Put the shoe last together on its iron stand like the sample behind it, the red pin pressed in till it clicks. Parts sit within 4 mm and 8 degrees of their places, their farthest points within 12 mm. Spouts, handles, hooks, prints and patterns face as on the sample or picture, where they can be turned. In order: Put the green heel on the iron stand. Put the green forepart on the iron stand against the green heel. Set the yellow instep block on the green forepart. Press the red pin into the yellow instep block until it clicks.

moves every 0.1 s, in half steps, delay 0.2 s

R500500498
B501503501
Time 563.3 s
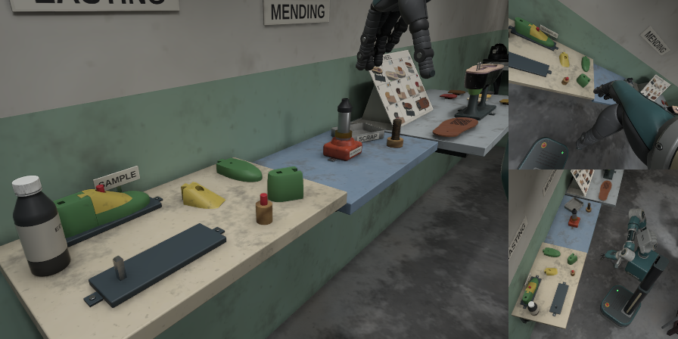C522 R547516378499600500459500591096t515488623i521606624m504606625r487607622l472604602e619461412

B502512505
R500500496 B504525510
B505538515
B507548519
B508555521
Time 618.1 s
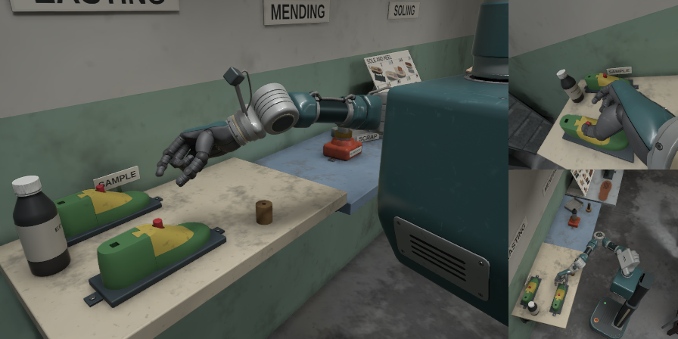C522 R461560401444558441427499568031t515515624i515578625m506543574r490541566l479539559e578550451

R513480512
R506490503
hold
hold
hold
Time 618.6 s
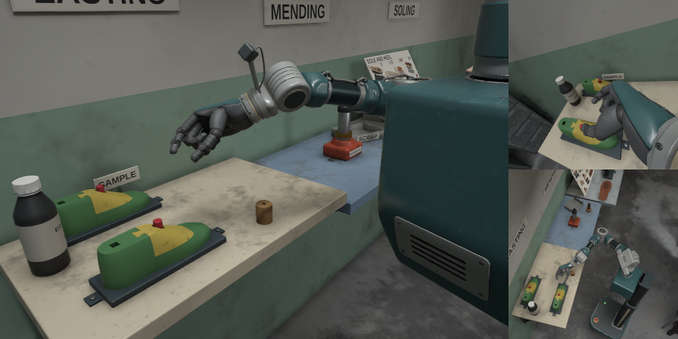C522 R466553406444557440427499568031t515515624i515578625m506543574r490540566l479539559e584545453

hold
hold
hold
hold
hold
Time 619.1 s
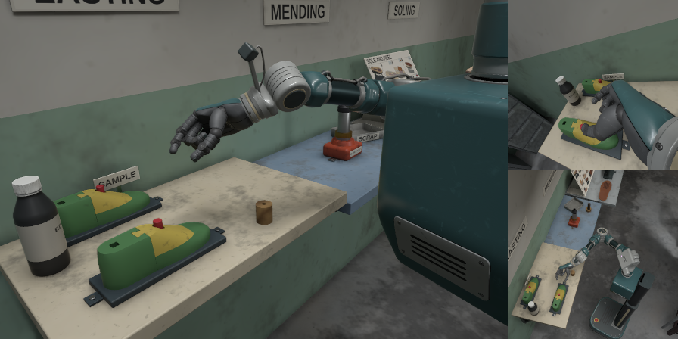C522 R466553406444557440427499568031t515515624i515578625m506543574r490540566l479539559e584545453

hold
hold
hold
hold
hold
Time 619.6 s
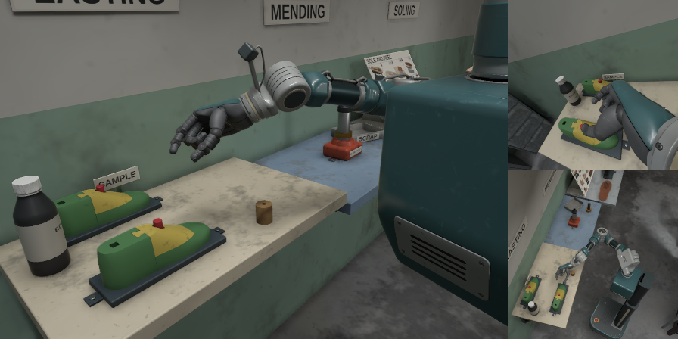C522 R466553406444557440427499568031t515515624i515578625m506543574r490540566l479539559e584545453

done
